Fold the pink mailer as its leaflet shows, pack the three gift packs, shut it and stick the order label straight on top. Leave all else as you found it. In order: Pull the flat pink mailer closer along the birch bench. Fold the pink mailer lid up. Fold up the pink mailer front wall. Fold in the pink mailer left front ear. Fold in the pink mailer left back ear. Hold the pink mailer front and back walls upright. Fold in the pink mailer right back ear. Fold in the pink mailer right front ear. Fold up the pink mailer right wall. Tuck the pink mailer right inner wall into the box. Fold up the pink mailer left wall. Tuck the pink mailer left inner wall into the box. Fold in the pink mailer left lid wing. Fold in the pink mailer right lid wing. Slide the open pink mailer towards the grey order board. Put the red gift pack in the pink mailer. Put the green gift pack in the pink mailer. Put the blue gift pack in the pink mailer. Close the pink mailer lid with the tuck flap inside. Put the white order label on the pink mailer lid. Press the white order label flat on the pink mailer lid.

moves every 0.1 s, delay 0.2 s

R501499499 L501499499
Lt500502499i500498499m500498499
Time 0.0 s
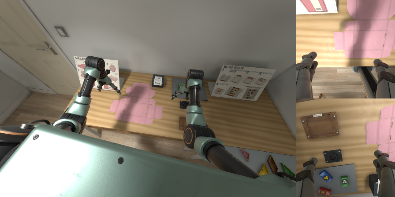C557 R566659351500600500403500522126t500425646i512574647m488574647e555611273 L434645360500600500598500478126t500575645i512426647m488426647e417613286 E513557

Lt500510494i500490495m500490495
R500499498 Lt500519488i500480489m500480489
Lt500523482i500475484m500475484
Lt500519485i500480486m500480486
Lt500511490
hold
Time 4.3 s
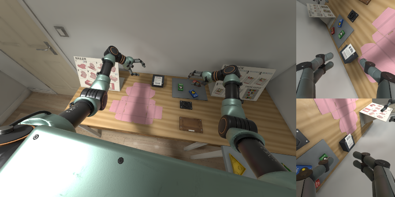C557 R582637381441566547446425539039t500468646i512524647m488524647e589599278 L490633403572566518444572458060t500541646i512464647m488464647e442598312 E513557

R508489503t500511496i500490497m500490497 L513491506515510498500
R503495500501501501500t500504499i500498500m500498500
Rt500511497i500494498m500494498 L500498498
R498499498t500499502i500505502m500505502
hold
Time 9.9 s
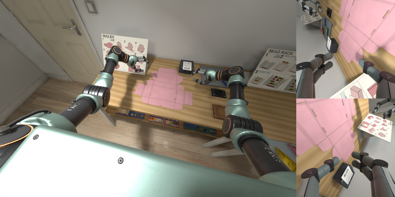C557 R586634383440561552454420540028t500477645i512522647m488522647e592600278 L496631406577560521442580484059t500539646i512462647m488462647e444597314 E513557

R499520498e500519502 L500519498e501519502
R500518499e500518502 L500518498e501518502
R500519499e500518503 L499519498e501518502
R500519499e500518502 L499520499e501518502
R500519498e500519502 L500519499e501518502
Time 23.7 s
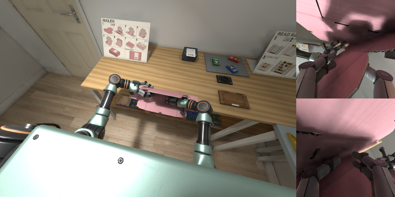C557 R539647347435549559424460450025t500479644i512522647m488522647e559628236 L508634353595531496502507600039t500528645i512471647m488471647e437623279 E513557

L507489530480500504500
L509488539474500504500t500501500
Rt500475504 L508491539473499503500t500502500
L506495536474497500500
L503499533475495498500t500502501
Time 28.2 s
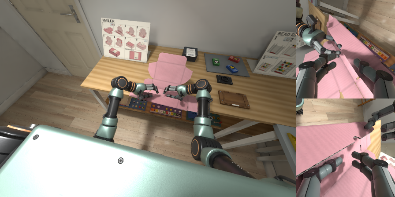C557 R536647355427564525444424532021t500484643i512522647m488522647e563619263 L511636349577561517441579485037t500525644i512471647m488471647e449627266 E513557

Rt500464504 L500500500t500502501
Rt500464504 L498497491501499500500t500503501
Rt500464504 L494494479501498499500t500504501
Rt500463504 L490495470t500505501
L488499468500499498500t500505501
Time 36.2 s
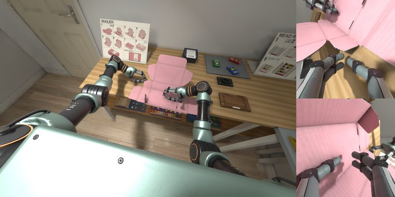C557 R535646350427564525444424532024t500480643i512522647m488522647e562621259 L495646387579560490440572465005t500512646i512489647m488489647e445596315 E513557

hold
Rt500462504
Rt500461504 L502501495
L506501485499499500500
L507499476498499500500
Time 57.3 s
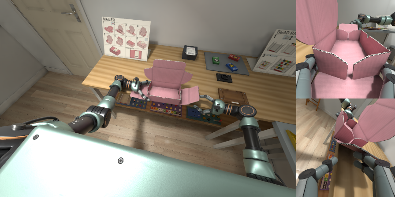C557 R582641336423541548506428570036t500473645i512525647m488526646e603616234 L508647363596520482482501402126t500585640i512435649m488436647e443613297 E513557

R492489512522485487500i500502500
R486488510522486491500
R484488508521487493500
R487490506516491495500
R493495502508496497500 Li500507502m500528502
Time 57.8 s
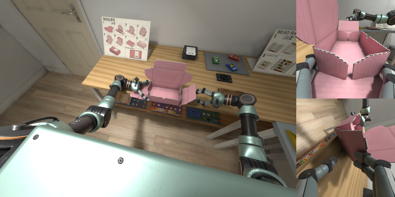C557 R579636344420543543469410531036t500473645i512527647m488526646e600616244 L508647363596520482481501402126t500585640i512435649m488436647e443613297 E513557

Ri500501500
R499499499
hold
R494497501500499501500t500504500i500496500m500495500 Li500509502m500529502
R484493503501498502500
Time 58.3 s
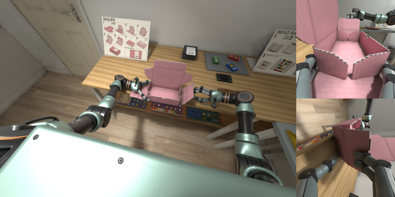C557 R577634345419541543464409519036t500473645i512526646m488526646e599616244 L508647363596520481481501402126t500585640i512435649m488436647e443613297 E513557

R476491505501497502500t500504500i500496500
R474492505501497501500t500500501i500501500m500499500
R473496506500497500500t500507498i500498500m500495499
R472501506499496498500t500515495i500492498m500488497
R476509505498496496500t500523491i500486496m500483494
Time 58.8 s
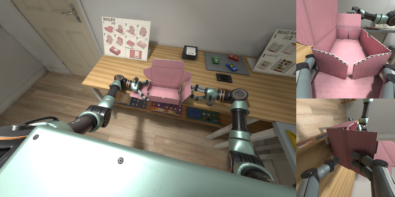C557 R566632347416538539465408516026t500477645i512519645m488521646e593618248 L507647363596520481481501402126t500586639i512434648m488436647e443613298 E513557

R482517504498496495500t500517494 Lt500481508m500528502
R489517502499497496500t500490504i500511504m500508502
Ri500519508m500513505
Ri500524509
Ri500524508m500510504 Li500508502m500527502
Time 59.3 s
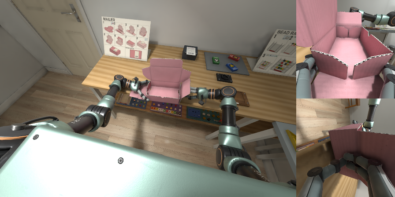C557 R560638349416543533460410516006t500486643i512507641m488511643e586619253 L507647363596520481481501402126t500586639i512435648m488436647e443613298 E513557

R494500501500500500500i500524507m500509503
R494500501i500524506m500509502
Ri500525506m500508502 Lt500482508m500526502
Ri500525506
Ri500525506m500506502
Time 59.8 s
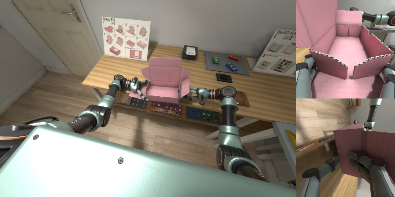C557 R560638348416544533459410516021t500479645i512515644m488519646e587619253 L506647363596520481481502402126t500586639i512434648m488436647e443613298 E513557

R494502501i500525506 Lt500483508i500507502m500525502
R495505501
R496508501i500525505
R497509501m500502501 Lt500482508m500524502
R497509501i500524505
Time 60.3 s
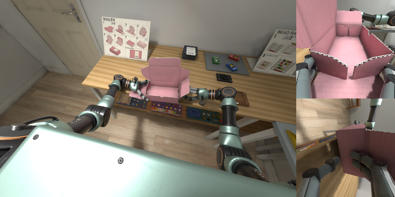C557 R561640348416543533459410516025t500479645i512519646m488524648e587618253 L506647363596520481481502402126t500586639i512434648m488436647e443612298 E513557

R497509501m500499500 Li500506502
R497509500m500498499 Lm500523503
R497509500i500521504m500496499
R497508501i500520504m500496499
Ri500519503
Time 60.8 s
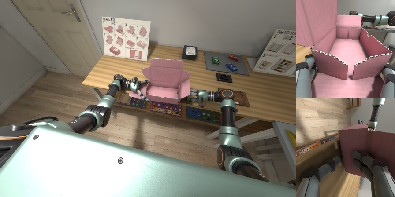C557 R562644348416543533460410515026t500480645i512523647m488523647e587618253 L506647363596520482481501402126t500586639i512434648m488436647e443613298 E513557

Ri500517503
Rt500497501i500516503
Rt500496501i500515503
R496503501t500495501i500514503
R498502500
R500500500t500495500i500513503
R501499500
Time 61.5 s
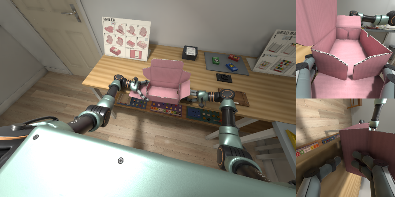C557 R563644348417544533459410516024t500481646i512524648m488520647e588618253 L506647363596521482481501402126t500585639i512434648m488436647e443613298 E513557

R501499499t500496500i500511503
Ri500510502
Ri500508502
Rt500499500i500507501
Ri500506501 Lt500485508m500523503
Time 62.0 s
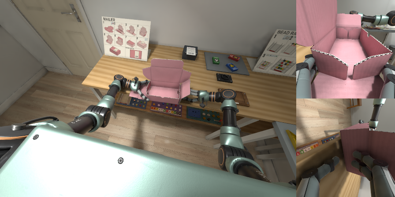C557 R564644348416544533459410516029t500477646i512525649m488520647e588618253 L507647363596520482481501402126t500585639i512434648m488436647e443613297 E513557

Rt500501500 Lt500493504i500503501m500511502
Ri500505501 Lt500500499i500499500m500499500
Ri500504500 Lt500501500i500498500m500498500
Rt500501500i500503500 Lt500502499i500497500m500497500
Ri500501500 Lt500503499i500497500m500497501
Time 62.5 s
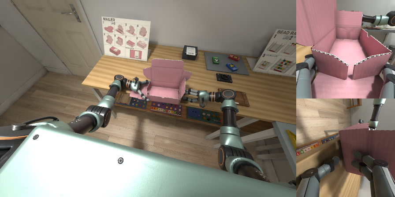C557 R564644348416544533459410516028t500478646i512525648m488520647e588618253 L507647363596520482481501402126t500587638i512432648m488434646e443613297 E513557

Lt500502498i500491496m500487497
Rt500501500i500500499 Lt500499500i500489494m500487496
Ri500499500 Lt500495502i500488493
Ri500499500 Lt500492505i500491495
Lt500491505i500494496
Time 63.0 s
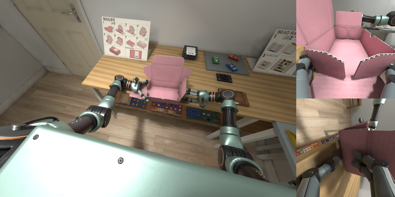C557 R563644348416544533459410516025t500479646i512523647m488520647e588618253 L508647362596520481481500402126t500591636i512419642m488421644e443613297 E513557

Ri500501500 Lt500491505
Ri500501500 Li500502501m500502501
Rt500500499 Lt500495503i500508504m500505502
Li500511505
Lt500496503i500511506m500506503
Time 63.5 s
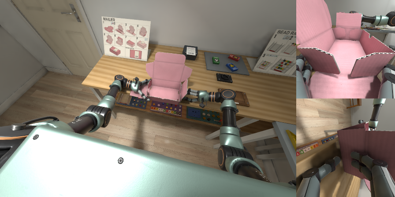C557 R564644348416544533459410516023t500479645i512519646m488520647e588618252 L508647362596520481481500402126t500583640i512414639m488421643e443613297 E513557

R498500500t500499500 Lt500494503
R497500500t500498501 Lt500493503i500506503m500504502
Ri500503502 Lt500491504i500506503m500506502
Ri500504502 Lt500492504i500507503m500507503
Lt500491505i500509504m500509504
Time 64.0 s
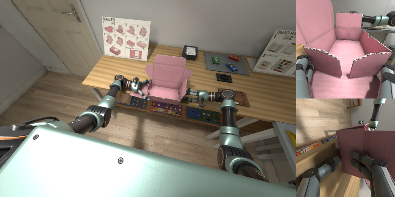C557 R563644348416544533459410516023t500479645i512519646m488520647e588618253 L508647363596520482481501402126t500580642i512421643m488424645e443613297 E513557

Li500507503m500508503
Ri500505502 Lt500494503i500504503m500506503
Lt500496502i500501501m500505502
Ri500506502 Lt500498501i500499500m500504501
Lm500505502
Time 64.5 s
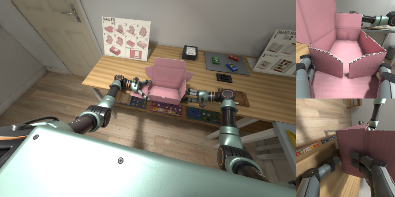C557 R563644348416544533459410516023t500479646i512518646m488520647e588618253 L507647363596520481481501402126t500580643i512424645m488426646e443613297 E513557

Ri500507502 Lt500490504i500505502m500510503
Lt500482506i500512504m500516505
Lt500481506m500517505
Ri500508502 Lt500476508i500517506m500524505
Lt500476507m500525504
Ri500508502 Lt500475507i500516505m500526504
R499496499 Li500516505
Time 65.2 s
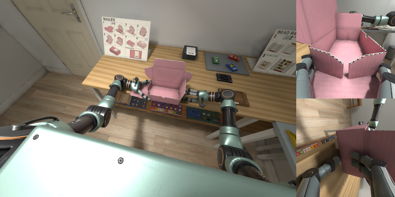C557 R563644348416544533459410516023t500479646i512518646m488520647e588618253 L507647363596520481481501402126t500577644i512427646m488428647e443613297 E513557

R500491499501501501500i500509502 Lt500473508i500517505m500526505
R501484499501502502500
R501479499 Lt500471507i500518505m500528505
R500477499501501502500 Lt500470507m500529505
R499476499501502502500 Lt500469507i500519505m500531505
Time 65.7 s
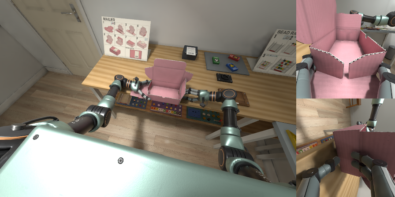C557 R564640348416543534461410516025t500479646i512521647m488520647e589618251 L508647363596520481481501402126t500577644i512428647m488429646e443613297 E513557

R494480500
R487485502i500505501
R487491502 Lm500533505
Ri500505501
Ri500504501
